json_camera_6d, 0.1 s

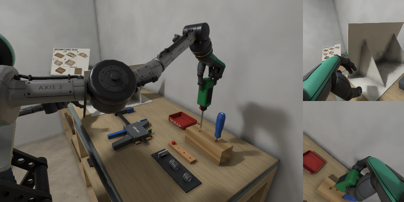R 213 -61 683, 1 92 39, 80 -24 55, 36, tips 16 20 124, 23 71 126, 6 70 125, -10 43 56, -22 42 51. L -380 5 980, 39 40 83, 20 84 -51, 45, tips 15 -17 124, 24 -77 125, 6 -77 126, -10 -40 66, -21 -40 59. Base. Camera 508, 0 -92 -40
{"right": {"position": [0.213, -0.061, 0.683], "rotation": [-0.597, -0.307, 0.741, 0.802, -0.242, 0.546], "gripper": 0.036, "thumb": [0.016, 0.020, 0.124], "index": [0.023, 0.071, 0.126], "middle": [0.006, 0.070, 0.125], "ring": [-0.010, 0.043, 0.056], "little": [-0.022, 0.042, 0.051]}, "left": {"position": [-0.380, 0.005, 0.980], "rotation": [0.896, -0.368, -0.247, 0.205, 0.838, -0.506], "gripper": 0.045, "thumb": [0.015, -0.017, 0.124], "index": [0.024, -0.077, 0.125], "middle": [0.006, -0.077, 0.126], "ring": [-0.010, -0.040, 0.066], "little": [-0.021, -0.040, 0.059]}, "base": [0.000, 0.000, 0.000]}

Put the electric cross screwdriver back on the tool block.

{"right": {"position": [0.213, -0.063, 0.682], "rotation": [-0.597, -0.307, 0.741, 0.802, -0.243, 0.546], "gripper": 0.021, "thumb": [0.019, 0.059, 0.110], "index": [0.021, 0.050, 0.119], "middle": [0.005, 0.051, 0.118], "ring": [-0.010, 0.043, 0.056], "little": [-0.021, 0.041, 0.052]}, "left": {"position": [-0.401, -0.001, 0.987], "rotation": [0.868, -0.476, -0.138, 0.362, 0.799, -0.480], "gripper": 0.045, "thumb": [0.015, -0.017, 0.124], "index": [0.024, -0.077, 0.125], "middle": [0.006, -0.077, 0.125], "ring": [-0.010, -0.040, 0.065], "little": [-0.021, -0.040, 0.060]}, "base": [0.000, 0.000, 0.000]}
